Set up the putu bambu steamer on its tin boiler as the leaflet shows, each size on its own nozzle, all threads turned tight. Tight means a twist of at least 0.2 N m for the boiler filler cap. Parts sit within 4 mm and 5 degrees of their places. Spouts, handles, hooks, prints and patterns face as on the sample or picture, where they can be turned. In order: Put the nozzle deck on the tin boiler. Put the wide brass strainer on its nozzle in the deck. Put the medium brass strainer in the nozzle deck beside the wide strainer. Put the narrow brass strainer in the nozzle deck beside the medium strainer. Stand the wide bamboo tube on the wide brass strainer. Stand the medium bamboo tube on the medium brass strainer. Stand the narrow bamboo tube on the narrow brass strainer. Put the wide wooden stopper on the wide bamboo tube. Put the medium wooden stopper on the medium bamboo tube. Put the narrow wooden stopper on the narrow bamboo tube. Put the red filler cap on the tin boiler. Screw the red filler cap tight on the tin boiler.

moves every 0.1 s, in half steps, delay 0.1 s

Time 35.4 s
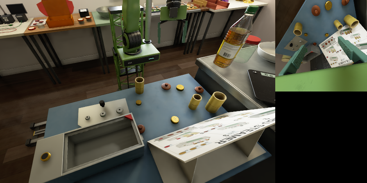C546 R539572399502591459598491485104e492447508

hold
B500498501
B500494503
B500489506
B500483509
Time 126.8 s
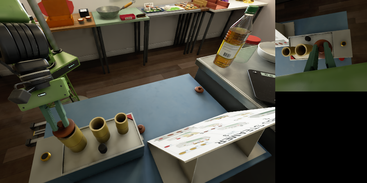C546 R444588292524584452411500455018e368469395

R500518500
R500516500
R500516498
R502520498
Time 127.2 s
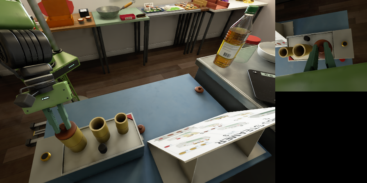C546 R444592292524584452411499455018e369470394

R502522498
R502528496
hold
hold
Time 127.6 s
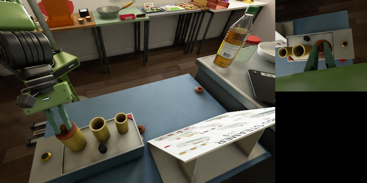C546 R444592292524584451411500455018e369470393

R500514498
R500502500502500502517
R500500500
hold
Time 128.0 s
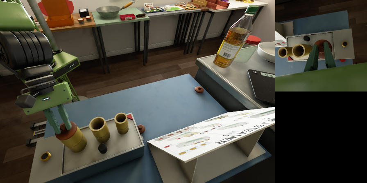C546 R444592292524584452411499454020e369470394

hold
R498494502
R497476508
R496458515
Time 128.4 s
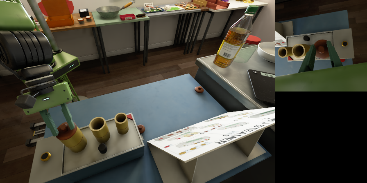C546 R444592292524584452411499455035e369470394

R508460521500498500500
R527476527500494500500
R554496538500492500500
R574508550500490500500
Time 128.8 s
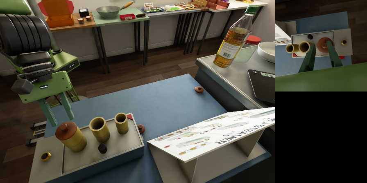C546 R446584296525584452412499453035e367467399

R586520555500490500500
R586520555500488500500
R589520557500486500500
R589522557500486500500
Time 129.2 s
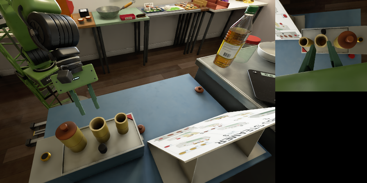C546 R464587308528584454416499446035e376469402

R587524557500486498500
R586524555502484498500
R586524555502484500500
R589524557500484500500
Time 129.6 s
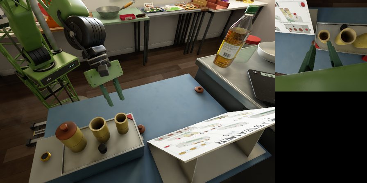C546 R483592320533584458422499437035e386473404

R587524557500484498500
R586526555500482498500
R586526555500482500500
R587524557500482500500
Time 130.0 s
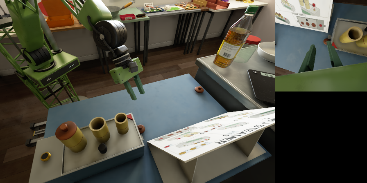C546 R503598333538584463431499428035e398479407

R587524557500482498500
R587524557500482498500
R587524557500484498500
R587526557500484498500
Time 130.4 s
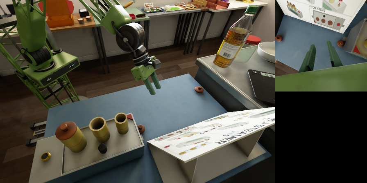C546 R522603345543584468441499419035e409485410

R587526557500482500500
R584526555500482500500
R586526555502482498500
R587526557500484498500
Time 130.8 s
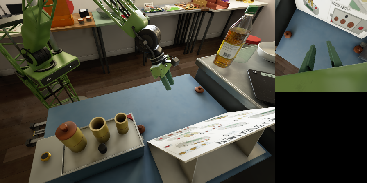C546 R541609358547584474452499412035e422494413

R585528557500484498500
R585528557500484498500
R584526553500486500500
R584528555500486500500
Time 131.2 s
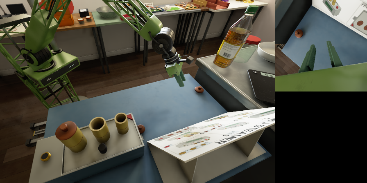C546 R560615370551584480463500407035e434504417

R585528557500486498500
R584528555500486498500
R584530553500488498500
R578534548502490498500
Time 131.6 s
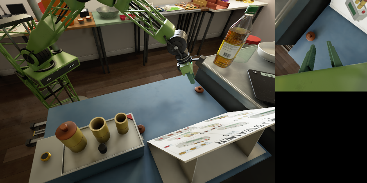C546 R579621383552584485473499404035e446517421

R563536540500490500500
R545536525500492500500
R529538511500494498500
R518540502
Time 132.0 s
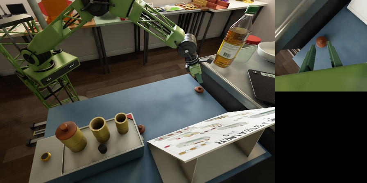C546 R593629391553584489480500402035e456531424

R508526499
hold
hold
hold
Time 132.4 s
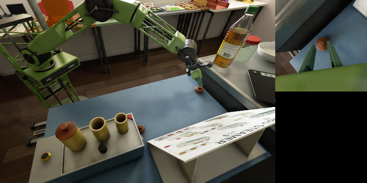C546 R596634391554584490482500402035e459535424

R510518499
R518536498
R520544496
R516534496
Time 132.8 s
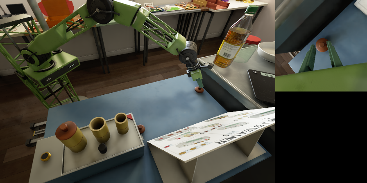C546 R598638391554584490482500402035e461539423

R512524497
R508518499
R504508500
hold
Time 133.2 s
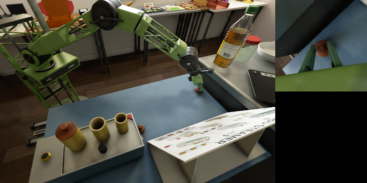C546 R600644390554584490482500402035e464545423

hold
R500500500500500500465
hold
hold
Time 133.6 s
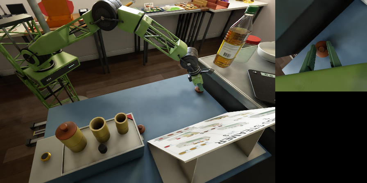C546 R601644390554584490482500402028e464545423

hold
hold
hold
hold
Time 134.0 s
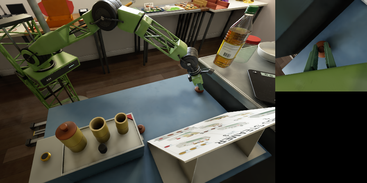C546 R601644390554584490482500402018e464545423

hold
R500478500
R498454498
R481448488500502500500
R461460474500504500500
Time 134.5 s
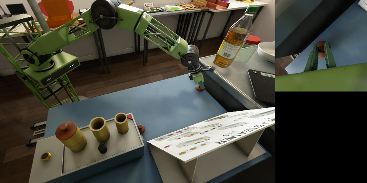C546 R600639390554584489482500402018e462543423

R441460458502506500500
R426458450502506502500
R417460443500506502500
R416464445498508500500
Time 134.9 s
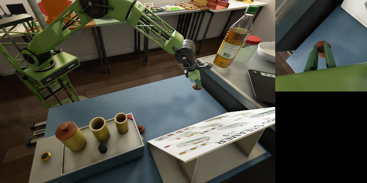C546 R588630382554584488478500403018e454529419

R415464443500510500500
R417464443500510502500
R417464441500510502500
R416464445500510502500
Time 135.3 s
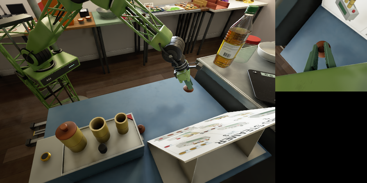C546 R570622369553583484471500404018e441514414

R413464443500510502500
R415466443500510500500
R417466441500510500500
R415466443500512502500
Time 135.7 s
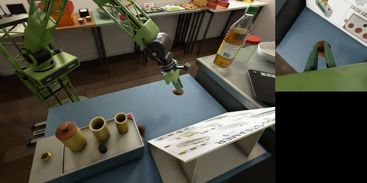C546 R551614357552583480464500407018e428501409

R415466443500512502500
R415466441500512500500
R415468441500510500500
R415466443498510502500
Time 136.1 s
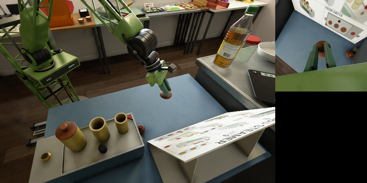C546 R532607344550583476456500410018e415491405

R415466443500512502500
R415468443500512500500
R413468441500510500500
R413468443500510502500
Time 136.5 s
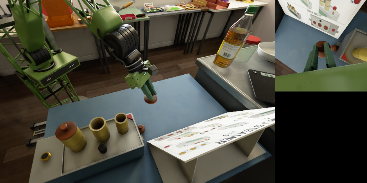C546 R513599331547583472449500414018e402483402

R415466443500510502500
R415468443500510500500
R415468441500510500500
R413470441500510500500
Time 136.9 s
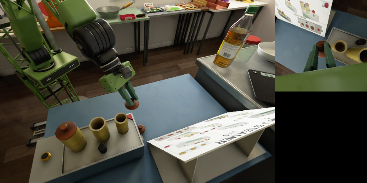C546 R494592319545584468442500418018e389477399

R415472443498508500500
R418474445498508502500
R428482451500506502500
R444496462500504500500
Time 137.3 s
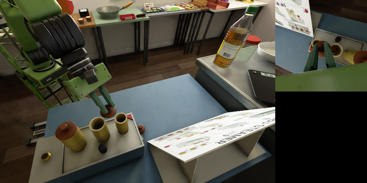C546 R475586306543583465437499422018e378472397

R470518479500504500500
R491534493
R500526500
hold
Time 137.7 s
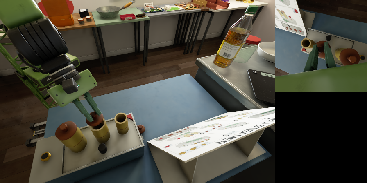C546 R467589301542584464435500424018e375472394

hold
hold
hold
R500500500
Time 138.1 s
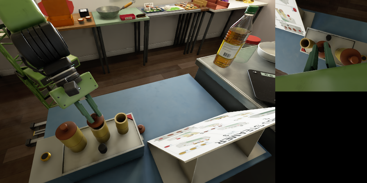C546 R467590301542584464435499424018e375473394

R500506500
R502514500
R502518500
R500516500
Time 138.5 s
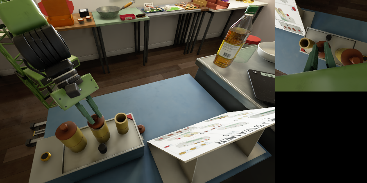C546 R468592301541584464435500424018e376473393

R500514500
R500516500
R502516498
R502518498
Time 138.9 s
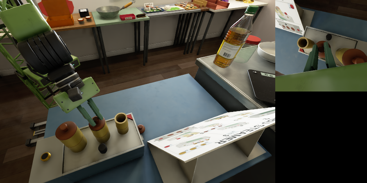C546 R467595301542583464435499424018e377474392

R502522498
R502526498
R502528498
hold
R502530498
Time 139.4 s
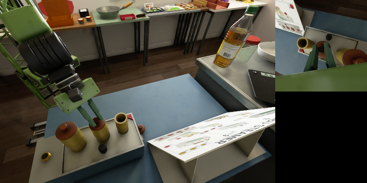C546 R468595301542583464435500424018e377474391

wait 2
R502516500
R500504500502500502516
R500502500
R500500500
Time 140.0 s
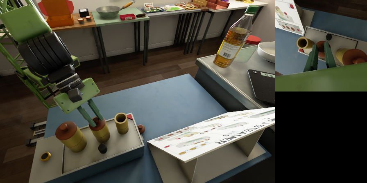C546 R468595301542583464435500424023e377474392

hold
R498496500
R494482505
R489464509
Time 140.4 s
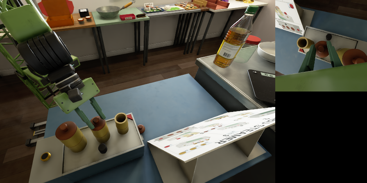C546 R467595301542584464435500424034e377474392

R487446511
R489442509
R491448507
R494458505
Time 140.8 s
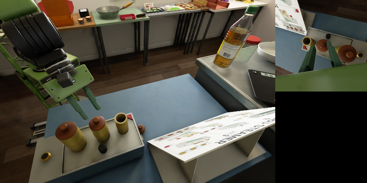C546 R465583303542584464435500424034e372470397

R498478502
hold
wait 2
B500501499
B502503497
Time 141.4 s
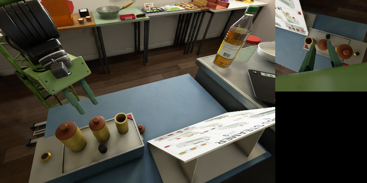C546 R464579303542584464435500424034e369468399

B505505494
R500502500 B507509490
B509512487
B511515484
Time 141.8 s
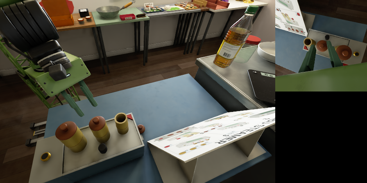C546 R464579301541584464434500425034e371468399

B513518481
B516521478
B517524475
B519528472
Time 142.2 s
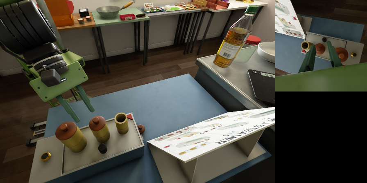C546 R463579296539584461430500429034e376468398

B521531469
B522535466
B522538464
B523542462
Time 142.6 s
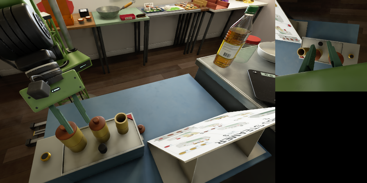C546 R461579288535584458423500436034e384468398

B523546460
B524549458
B524552456
B522556454
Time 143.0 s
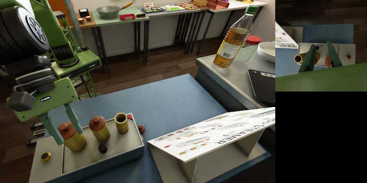C546 R458578280530584454416500446034e395468399

B521559453
B520562452
B518564451
B516566450
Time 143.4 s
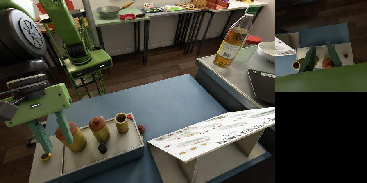C546 R453579275523584450409500458034e408468403

B514568449
B511569449
B508569449
B506569449
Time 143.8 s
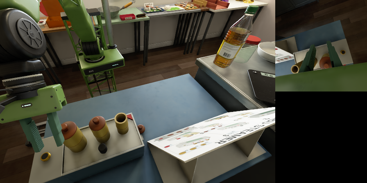C546 R447579276515584447404500473034e422468409

B503569450
B500569450
B497567451
B495565451
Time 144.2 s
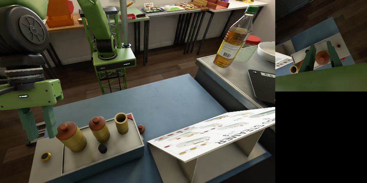C546 R440579282506584445401500488034e436468417

B493563453
B491561454
B489558456
B487554457
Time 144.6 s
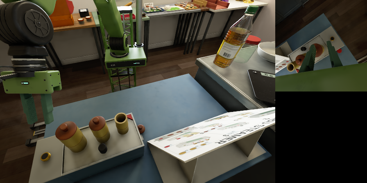C546 R432579293498584445400500503034e448468427

B487550459
B487547461
B486543464
B485540466
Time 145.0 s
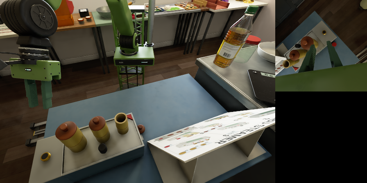C546 R425579306491584446401500516034e458468437

B485536468
B486532471
B488528474
B489525477
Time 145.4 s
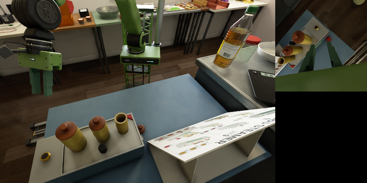C546 R419579319486584447403500525034e465468445

B489521480
B490517483
B493514487
B494511490
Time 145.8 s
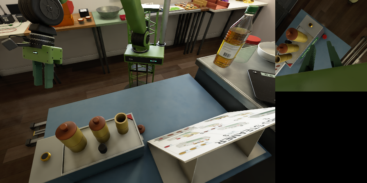C546 R416579328483584448405500532034e469468451

B495507493
B498504496
hold
hold
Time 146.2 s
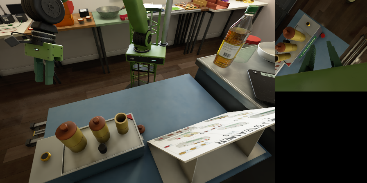C546 R414579331481584448406500534034e471468453

hold
hold
hold
hold
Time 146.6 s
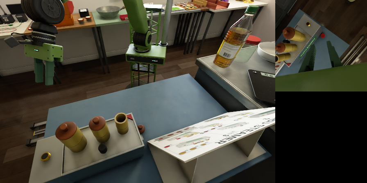C546 R414579331481584448406500534034e471468453

R512496503500502500500
R529494505500504500500
R549508507500508500500
R561526507500512500500
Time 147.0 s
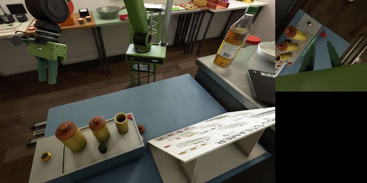C546 R419578332480584449407500536034e473467454

R563532507500514500500
R559528510500514500500
R555528510500514500500
R551526509500512500500
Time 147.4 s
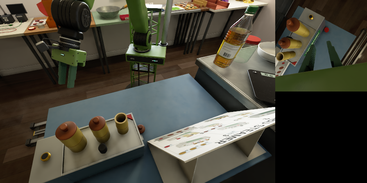C546 R432585333475583451411500545034e480466454

R549524507500512500500
R547524507500514500500
R549526505500514500500
R551526507500516500500
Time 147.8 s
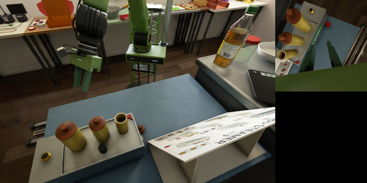C546 R443590335470583453416500554034e486466452

R557528504500518500500
R563532501500518500500
R570540498500522500500
R578544496498526500500
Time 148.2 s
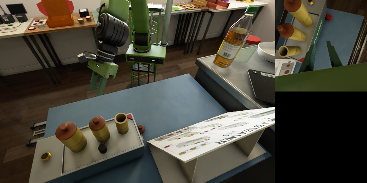C546 R456597336464583458424499565034e493467448

R586546491498526500500
R587546489500528500500
R589548484500528500500
R588548478500526500500
